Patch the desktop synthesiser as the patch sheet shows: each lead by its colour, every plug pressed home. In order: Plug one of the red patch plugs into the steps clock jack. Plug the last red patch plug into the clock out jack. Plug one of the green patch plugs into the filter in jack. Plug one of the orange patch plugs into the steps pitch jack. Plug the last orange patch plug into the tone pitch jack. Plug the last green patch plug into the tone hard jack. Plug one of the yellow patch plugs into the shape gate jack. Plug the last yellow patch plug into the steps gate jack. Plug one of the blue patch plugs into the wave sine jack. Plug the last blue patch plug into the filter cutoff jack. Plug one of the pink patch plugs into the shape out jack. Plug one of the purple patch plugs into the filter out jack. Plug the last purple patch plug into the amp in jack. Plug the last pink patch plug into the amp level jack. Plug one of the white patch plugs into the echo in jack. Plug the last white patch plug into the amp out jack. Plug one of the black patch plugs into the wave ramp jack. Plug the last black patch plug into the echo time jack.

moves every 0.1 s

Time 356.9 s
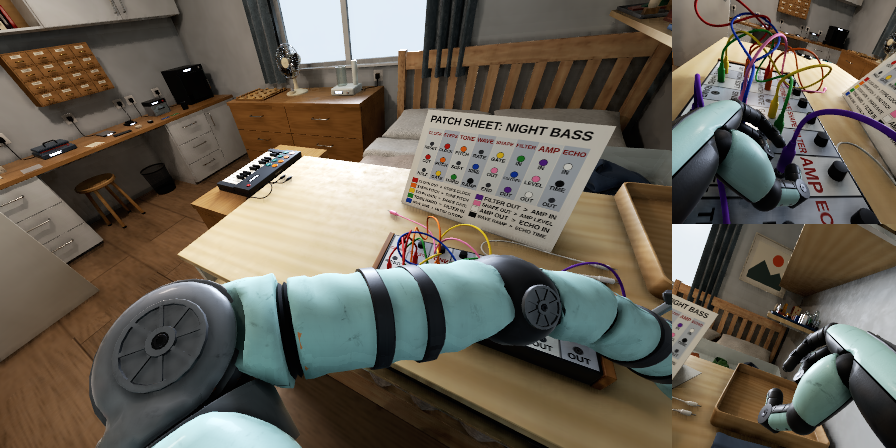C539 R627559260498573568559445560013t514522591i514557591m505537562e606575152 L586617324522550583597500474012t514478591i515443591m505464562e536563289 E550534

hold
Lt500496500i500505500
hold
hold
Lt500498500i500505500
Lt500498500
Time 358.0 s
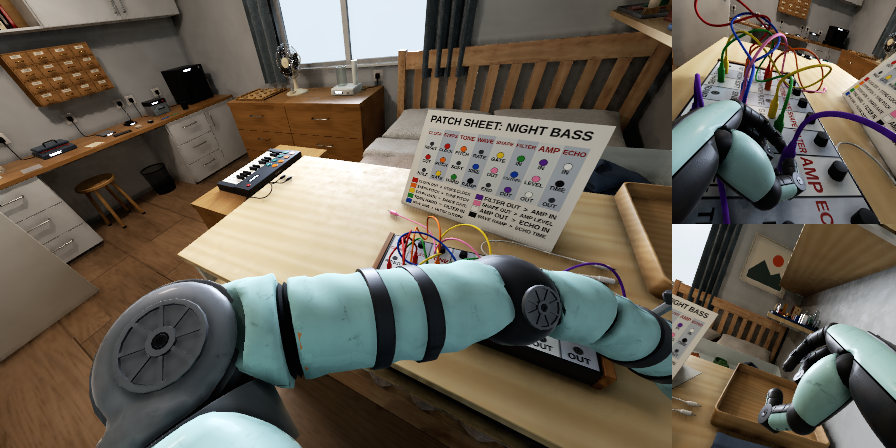C539 R627559260498573568559445560013t514522591i514557591m505537562e606575152 L586617324522550583597500474002t515472590i515452591m506464561e536563289 E550534

Lt502483490i504517489
Lt503482490i504518488m500500497
Lt503481489i504518487
Lt503483490i504517488m500500497
Lt502487493i503514491
Lt501492496i502510495m500500497
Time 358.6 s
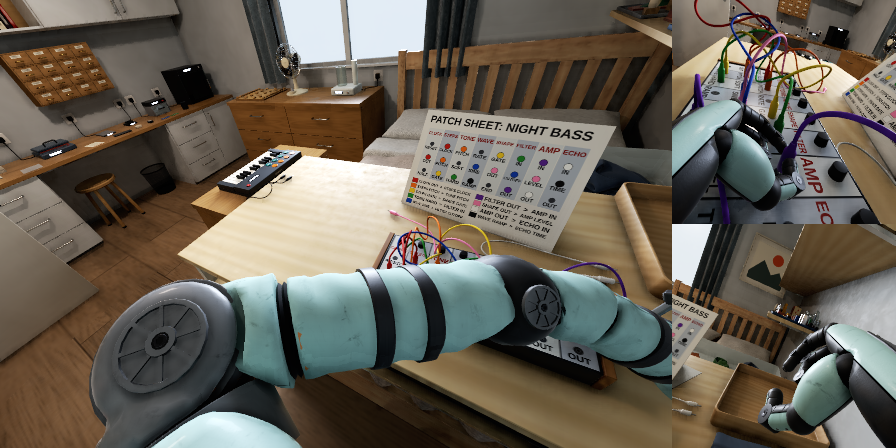C539 R628559260499573568559445560013t514522591i514557591m505537562e606575152 L586617324522550583597500474002t514472590i515452592m506464556e536563289 E550534

hold
Lm500500498
Lm500499498
hold
L497499500
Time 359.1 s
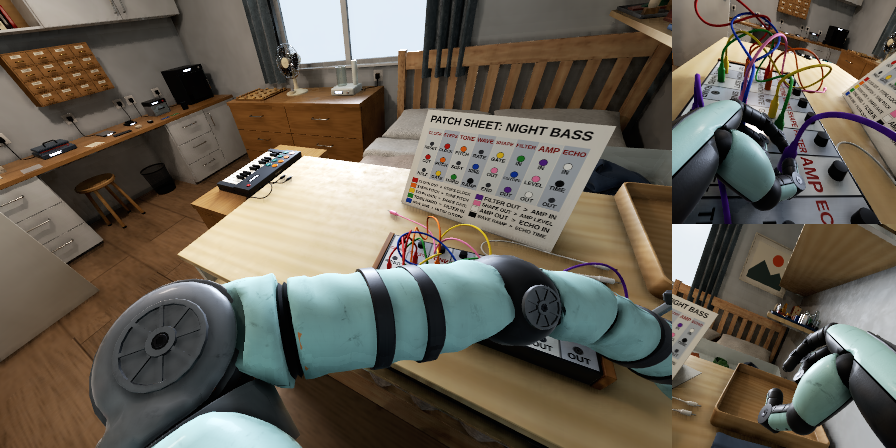C539 R627559260498573568559445560013t514522591i514557591m505537562e606575152 L586617324522550583597500474002t515472590i517452592m506463553e536563289 E550534

L497500500
L497502500
L498503500t501489495i501512492
L498503500t502487494i502513491
L498504500t502485492i502515489
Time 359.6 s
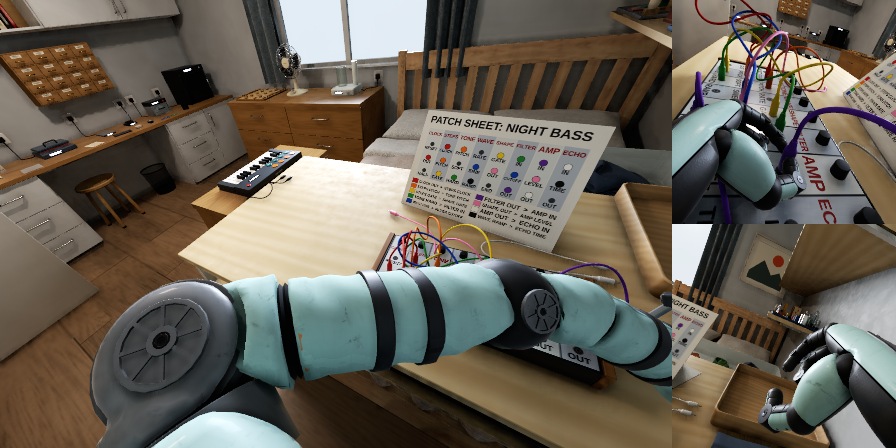C539 R628559260499573568559445560013t514522591i514557591m505537562e606575152 L586618324522550584597500474002t516472590i515452592m506463553e536564289 E550534

L498504501t502483491i503517488
L498504500t501482490i504518486
L499504500
L499503500
L498502500i504519486
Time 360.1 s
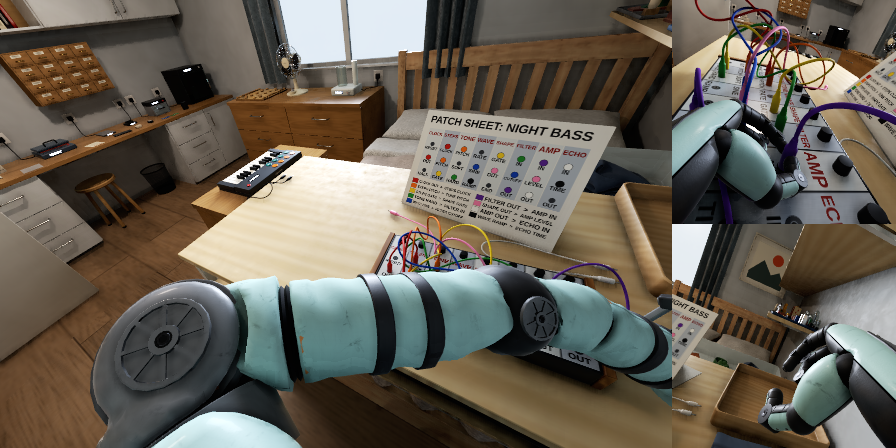C539 R628559260499573568559445560013t514522591i514557591m505537562e606575152 L586620324522550583597500474002t517472590i516452592m506463553e536566288 E550534

hold
hold
L499500500t500486493i503515490
L499498500t500495498i501506497
L498496499t500501500i500499500
L498493498t500502500
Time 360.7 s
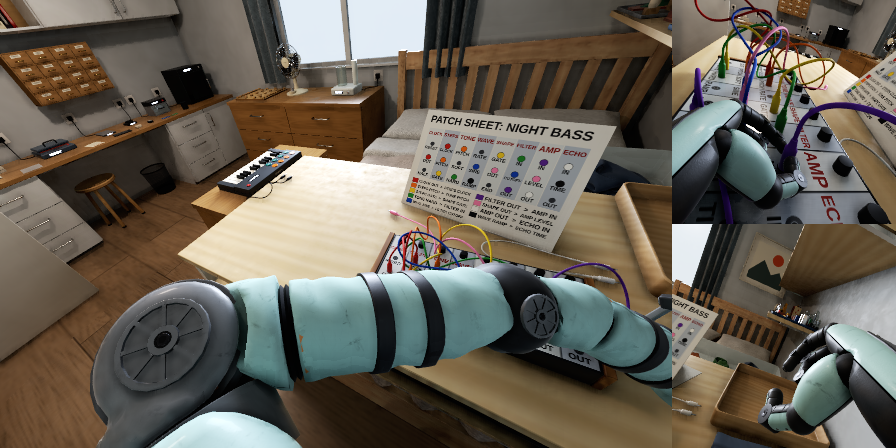C539 R628559260498573568559445560013t514522591i514557591m505537562e606575152 L586619324522551583597500474002t516472590i515451593m506463553e536565288 E550534

L497488495t500503500i500498500
L495483492t500503500i500498499
L495479491t500506501i500493499m500500501
L495474492t499505500i499493499m500501505
L495466492498502500500t498503500m500500505
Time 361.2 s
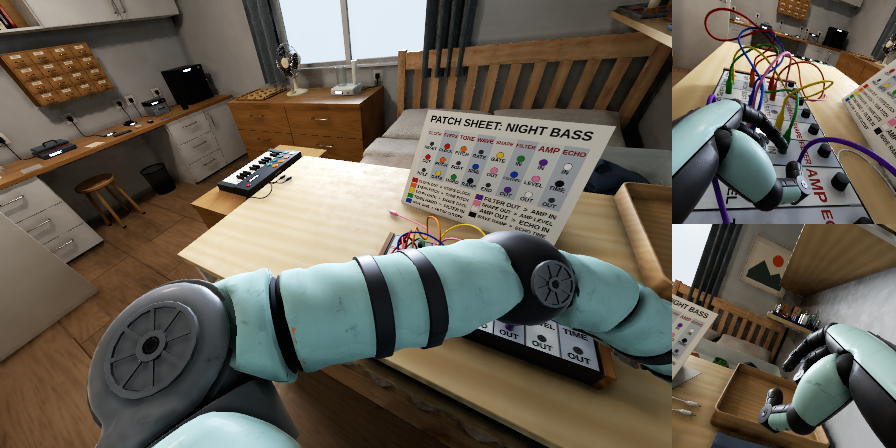C539 R627559260499573568559445560013t514522591i514557591m505537562e606575152 L585610320523550583596500474011t516478591i515445592m506463554e536554290 E550534

L493459493496505501500i499498500m500500505e497452507
L489456499494508503500m500500505
L486455505491512504500
L482458514489515505500m500500503
L477462521488517506500
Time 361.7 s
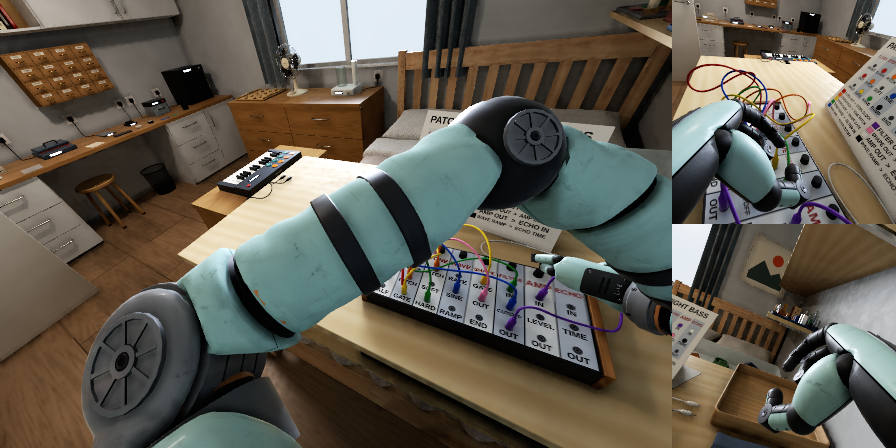C539 R627559260498573568559445560013t514522591i514557591m505537562e606575152 L579588320535562570589500455013t514478590i514443592m506463561e528525303 E550534

L474467526488518508500
L473472530488520510500
L472477532488521511500
L471481534488522512500
L471484536489523514500e443494534
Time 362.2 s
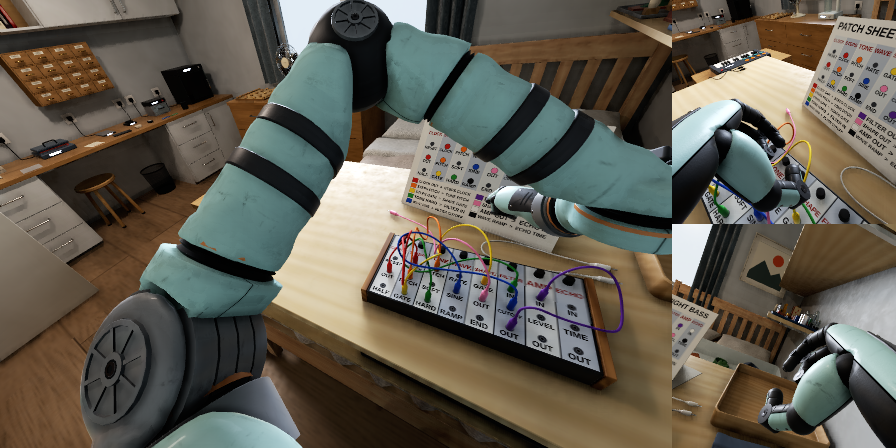C539 R628559260498573568559445560013t514522591i514557591m505537562e606575151 L565574335543583536564500423013t514478590i514443592m506463562e499509325 E550534

L471488537490524516500
L472490537492525516500
L473491536494525517500
L473493536495525518500
L474494537497526518500
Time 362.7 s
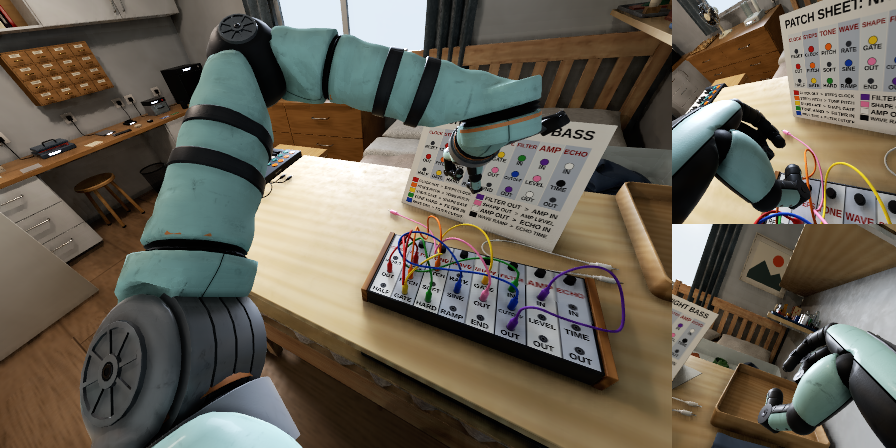C539 R628559260498573568558445560013t514522591i514557591m505537562e606574151 L549570354523597505521500402013t514478590i514443592m506463562e471509335 E550534

L475496537499526518500
L477498537500526518500
L478500538502525518500
L479502538505524517500
L480504537506524515500
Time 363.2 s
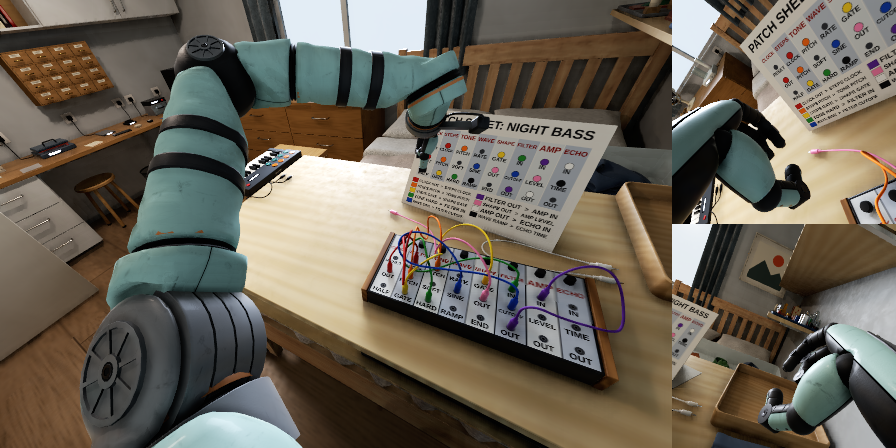C539 R628559260498573568559445560013t514522591i514557591m505537562e606574151 L535570375490599502472500404013t514478590i514443592m506463562e460512337 E550534

L481506538506523514500
L482508538507522512500
L484511538508521511500
L486514537508519509500
L487518536507517507500
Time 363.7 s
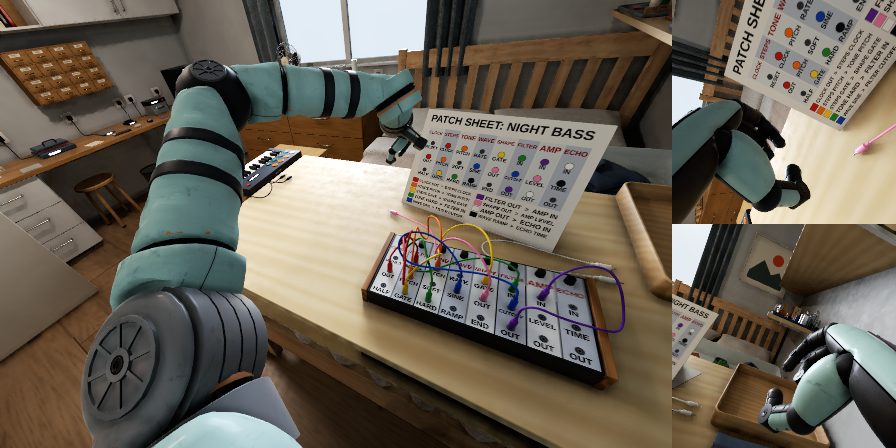C539 R628559260499573568559445560013t514522591i514557591m505537562e606574151 L525576398472593523436499423013t514478590i514443592m506463562e456518340 E550534

L489524533505516504500
L493530528504514502500
L497535522502509501500
L501539515501505499500
L504542508e517520507
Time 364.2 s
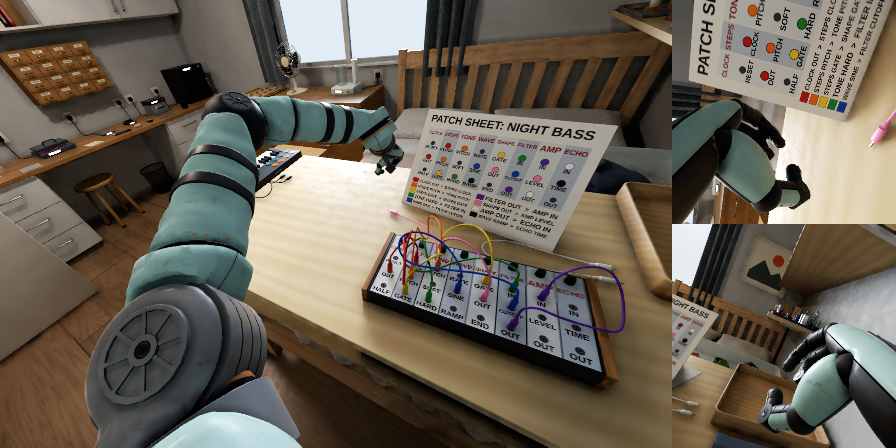C539 R628559260499573568559445560013t514522591i514557591m505537562e606574151 L522594413473590533421499439013t514478590i514443592m506463562e458528344 E550534

L507543503e522519507
L508543500
L509543498
L508537497
L506530497500500500500
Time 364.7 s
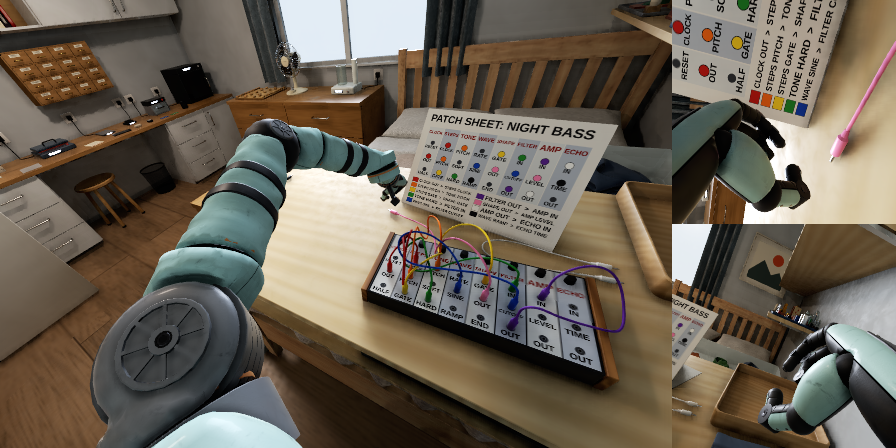C539 R628558260499573568559445560013t514522591i514557591m505537562e606574151 L526617414474590534421500439013t514478590i514443592m506463562e468539346 E550534

L505522498
L503515498
L501507498
hold
hold
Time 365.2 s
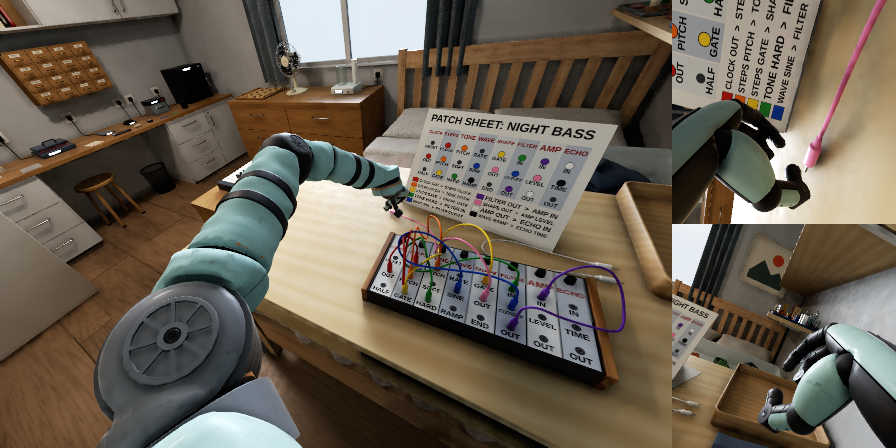C539 R628558260499573568559445560013t514522591i514557591m505537562e606574151 L528625414473590534421500439013t514478590i514443592m506463562e471545347 E550534

hold
hold
hold
L500499498
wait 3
L499499498
L500501497499501499500
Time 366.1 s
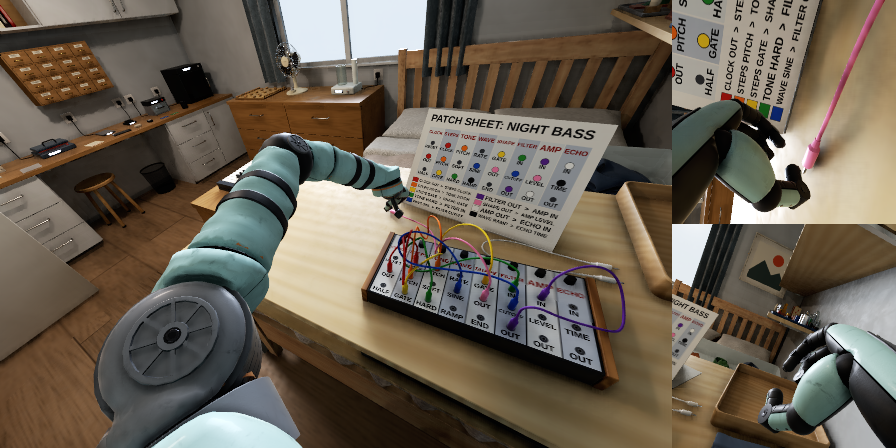C539 R628558260499573568559445560013t514522591i514557591m505537562e606574151 L528625413474591533421500439013t514478590i514443592m506463562e472545347 E550534

L500504497
L499507498
L499509498500500499500
L499509499
L499507499
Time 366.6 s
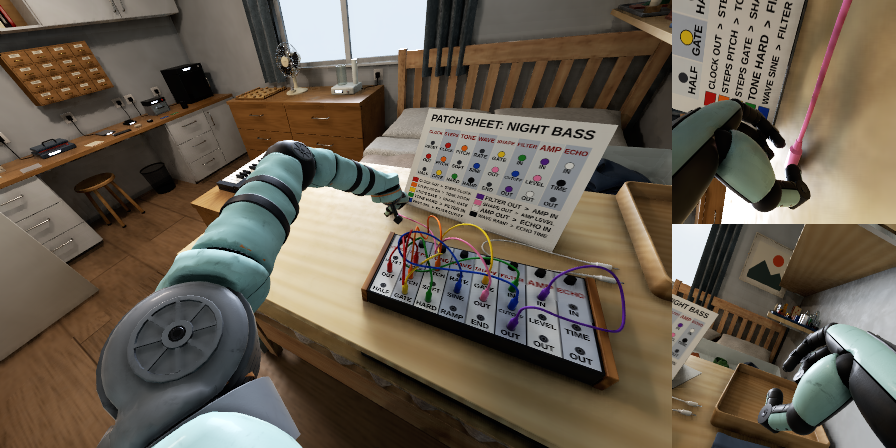C539 R628558260499573568559445560013t514522591i514557591m505537562e606574151 L528631413475591533420500439013t514478590i514443592m506463562e472548347 E550534

L499504499
L499502499
L499501498
hold
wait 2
Lt500495500i500505500
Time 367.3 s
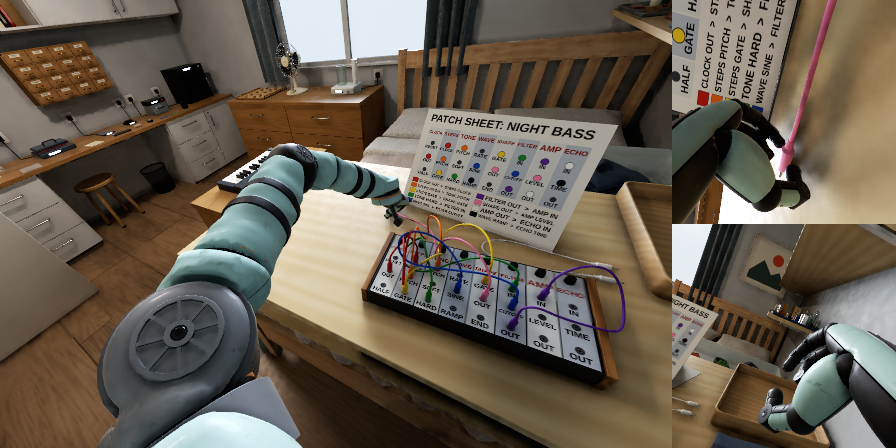C539 R628558260499573568559445560013t514522591i514557591m505537562e606574151 L528632413475591533420500439013t514478590i514443592m506463562e472549347 E550534

hold
Li500505500
Li501505500
Lt500499500i501505500
Lt500499500i501505500
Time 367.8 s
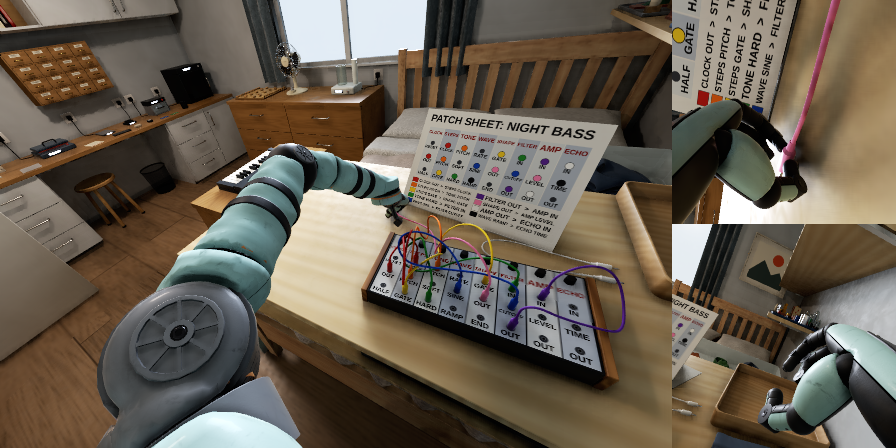C539 R628558260499573568559445560013t514522591i514557591m505537562e606574151 L528632413475591533420500440004t514473590i515450592m506463562e472549347 E550534

Lt500498500i500505500
Lt500498499i500503498
Lt501491495i502509493m500500498
Lt502484490i503515488m500500497
Lt503482489i504516488
